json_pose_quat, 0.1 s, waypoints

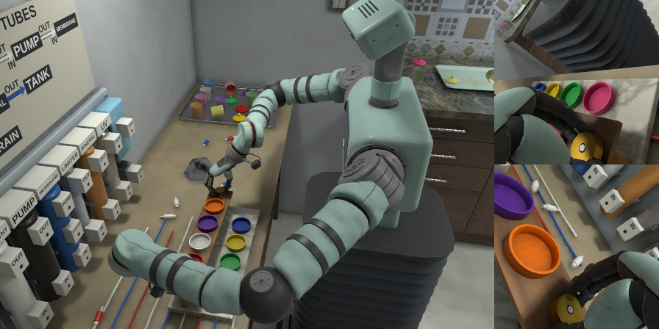R 429 -17 954, 0 0 -100, 92 39 0, 24, tips 11 21 105, 20 58 106, 5 57 105. L 431 336 955, 0 0 -100, 55 83 0, 26, tips 13 -19 105, 20 -58 105, 5 -58 106. Base. Camera 173 883 1727, 15 -79 -59, -98 -19 0
{"right": {"position": [0.429, -0.017, 0.954], "rotation": [0.001, -0.550, -0.835, 0.001], "gripper": 0.024, "thumb": [0.011, 0.021, 0.105], "index": [0.020, 0.058, 0.106], "middle": [0.005, 0.057, 0.105]}, "left": {"position": [0.431, 0.336, 0.955], "rotation": [0.002, -0.287, -0.958, 0.000], "gripper": 0.026, "thumb": [0.013, -0.019, 0.105], "index": [0.020, -0.058, 0.105], "middle": [0.005, -0.058, 0.106]}, "base": [0.000, 0.000, 0.000]}

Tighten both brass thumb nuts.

{"right": {"position": [0.429, -0.017, 0.955], "rotation": [0.000, -0.608, -0.794, 0.001], "gripper": 0.007, "thumb": [0.016, 0.050, 0.092], "index": [0.019, 0.044, 0.101], "middle": [0.005, 0.045, 0.099]}, "left": {"rotation": [0.003, -0.357, -0.934, -0.001], "gripper": 0.024, "thumb": [0.013, -0.023, 0.104], "index": [0.020, -0.057, 0.105], "middle": [0.005, -0.057, 0.105]}, "base": [0.000, 0.001, 0.001]}
